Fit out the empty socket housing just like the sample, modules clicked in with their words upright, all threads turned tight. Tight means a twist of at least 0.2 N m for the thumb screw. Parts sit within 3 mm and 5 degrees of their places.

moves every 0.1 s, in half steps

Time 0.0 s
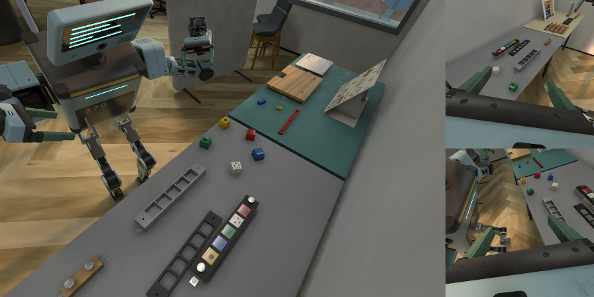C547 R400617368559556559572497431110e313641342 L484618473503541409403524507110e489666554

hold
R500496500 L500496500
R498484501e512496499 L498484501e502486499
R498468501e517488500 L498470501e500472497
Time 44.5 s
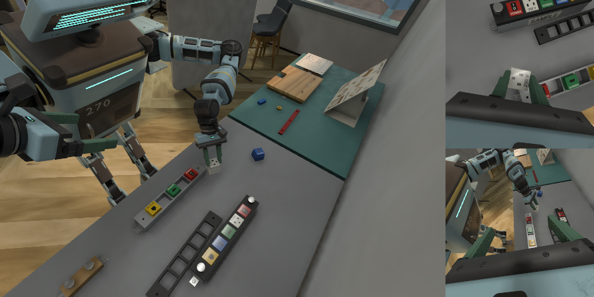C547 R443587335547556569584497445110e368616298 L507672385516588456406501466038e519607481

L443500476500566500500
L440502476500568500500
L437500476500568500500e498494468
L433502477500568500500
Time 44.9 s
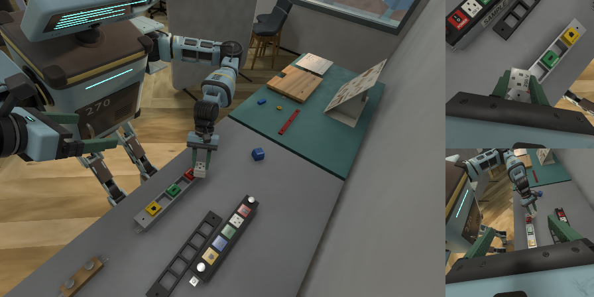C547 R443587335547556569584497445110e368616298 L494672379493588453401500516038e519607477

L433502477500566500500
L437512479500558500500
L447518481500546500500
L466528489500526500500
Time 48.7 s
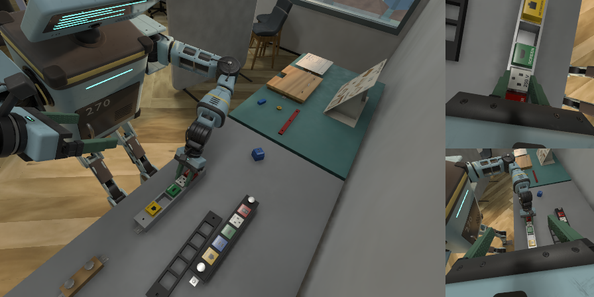C547 R443587335547556569584497445110e368616298 L478689374472588462419500559042e516617464

hold
hold
hold
hold
L504478502
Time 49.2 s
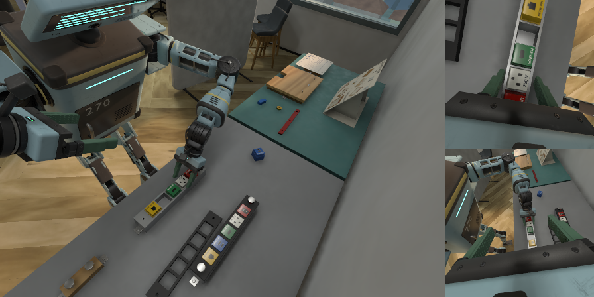C547 R443587335547556569584497445110e368616298 L478689374472588462419500559060e516617464

L512456506500496500500
L531456514498484501500
L550470524498468501500e509476547
L567482533497452502500e509480562
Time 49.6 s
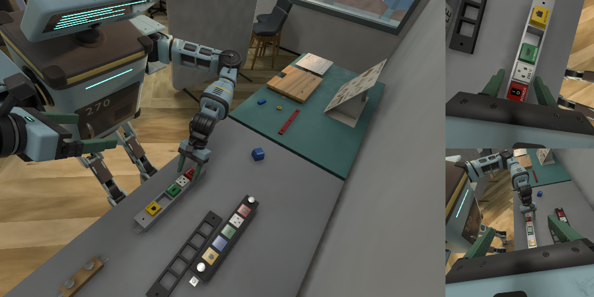C547 R443587335547556569584497445110e368616298 L483681376475588459414500552060e518612471

L577490536494440502500e506488569
L578496537496436501500
L575494537496436501500
L573494534494436499500
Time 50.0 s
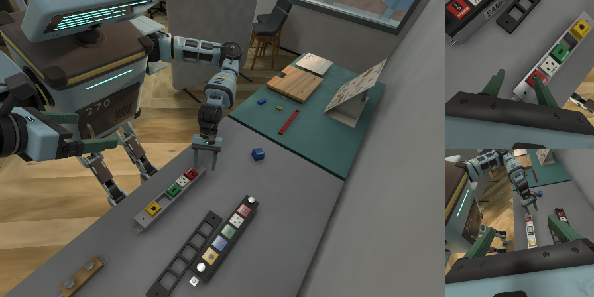C547 R443587335547556569584497445110e369616298 L501678385498586449400500504060e519611485

L571498535494434499500
L569498535494434499500
L566496535494434499500e496508524
L564496536495434497500e497508515
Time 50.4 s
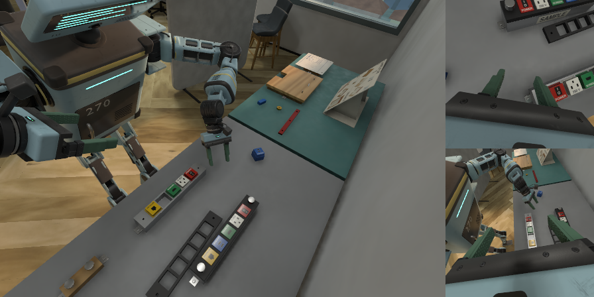C547 R443587335547556569584497445110e368616298 L516678393524584451410500456060e518614493

L567496536495434497500e498508507
L565498537496436498500e499510498
L567496539496436495500e501506494
L564496541498434494500
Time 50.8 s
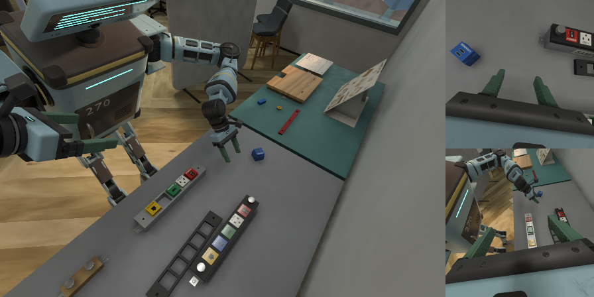C547 R443587335547556569584497445110e368616298 L531677401547581466441500419060e517616494

L563496544499434496500
L566496545499436496500
L567498546498434494500
L570498549498436494500e501500476
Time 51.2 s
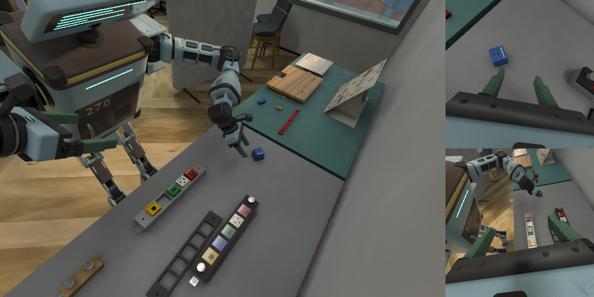C547 R443587335547556569584497445110e368616298 L545676411561579492487500401060e518618490

L572500552501438494500
L569506548502444496500
L556518542500456497500
L542524530500474497500
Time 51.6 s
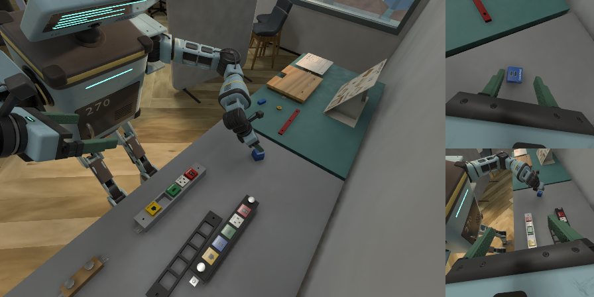C547 R443587335547556569584497445110e368616298 L560677421561577518529500404060e518619486

L531526519502488499500
L515518509
L504506502
hold
